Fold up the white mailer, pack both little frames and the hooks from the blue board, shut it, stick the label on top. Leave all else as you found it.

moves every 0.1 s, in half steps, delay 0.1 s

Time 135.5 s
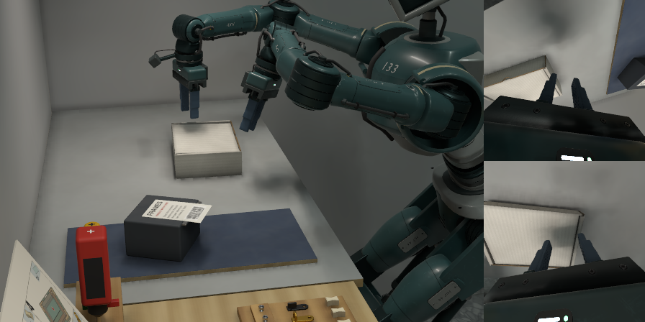C522 R465652708498600504454496588047e525600752 L500643650462592488463473411030e531597585

R489486520498462499500 L479498381476544521500e568516392
R490484522498462499500 L479496381476546521500e582520391
R491484520498462499500 L480496385478546519500
R491488520498464499500 L481496383478546519500
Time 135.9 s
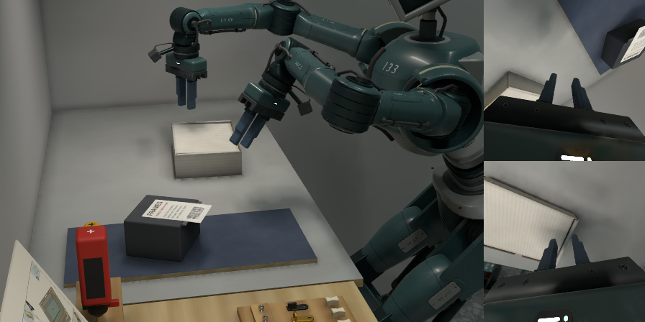C522 R462648713498600501430498572029e525600754 L495642624445583489442453434030e545600562

R493494511498478499500 L480498385478544519500
L479496383478544521500
L480496385478544521500
L480496385478544521500
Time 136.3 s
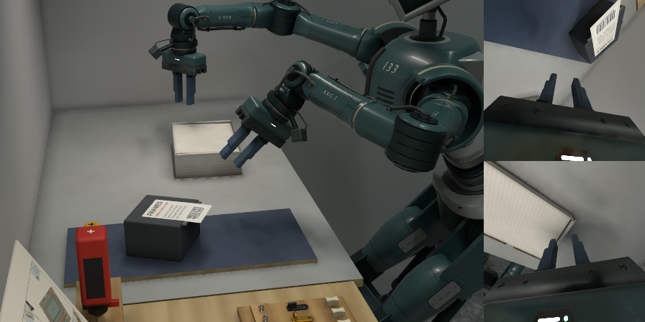C522 R461647715498600500421499562029e525600755 L491641600431572498433435463030e570610543

L480498385478544521500
L483504390478544521500
L486520405478542519500
L489534423479540517500
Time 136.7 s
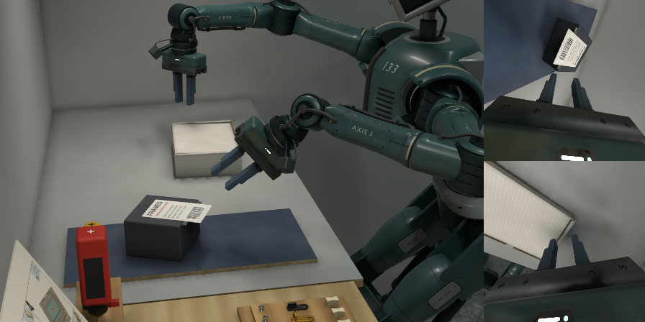C522 R461647715498600500421499562029e525600755 L487642575422562511438422496030e594619536

L494528453486526513500
L496514476492512506500
hold
L500500500498502501500
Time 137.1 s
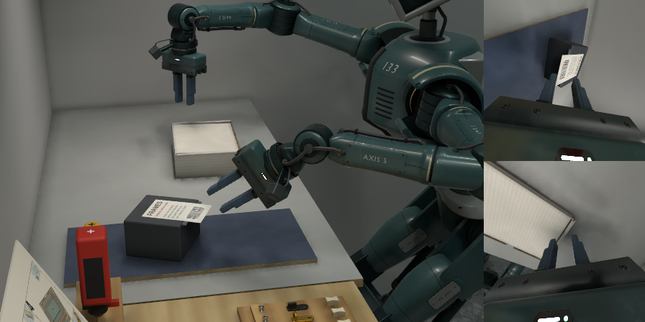C522 R461647715498600500421499562029e525600755 L486647566420557519444418513030e602621536

hold
L500500500
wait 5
L502498501
hold
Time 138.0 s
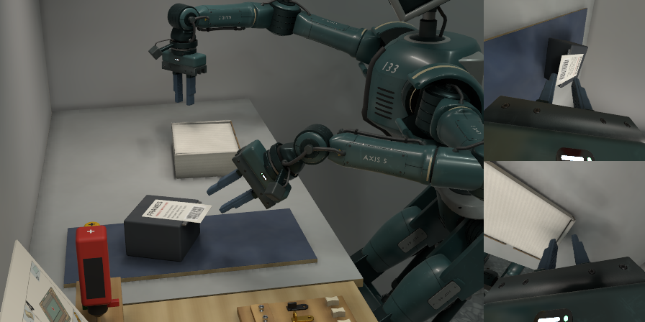C522 R461647715498600500421499562029e525600755 L486647566420557519445418514030e602621536

hold
hold
L493526502
L484548504500502500500
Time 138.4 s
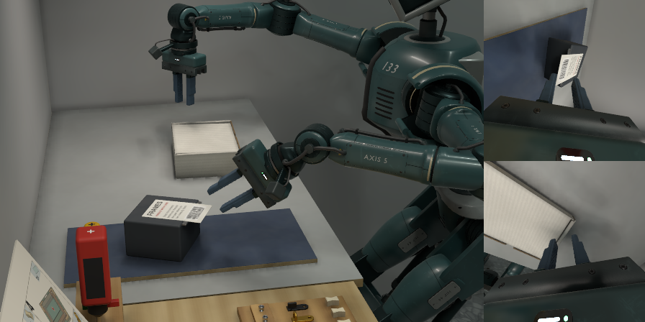C522 R461647715498600500421499562029e525600755 L486647567420557519445418514030e602621536

R500500500 L469540506
L463516509
L475504508
L491500502
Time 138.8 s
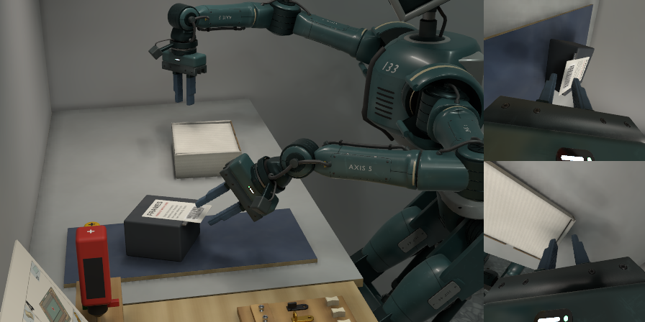C522 R461647715498600500421499562029e525600755 L479654568420557520445418515030e596621536

hold
L500498500502500501484
hold
L500500500
